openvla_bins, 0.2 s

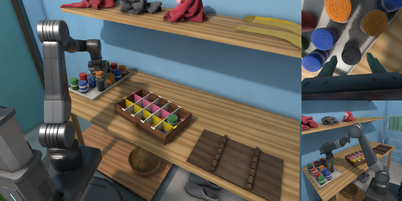R -339 -147 1323, -1 80 59, 99 -6 9, 75. Base. Camera 768, 1 -80 -60

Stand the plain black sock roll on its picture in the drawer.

128 136 134 128 128 128 173 128 128 128
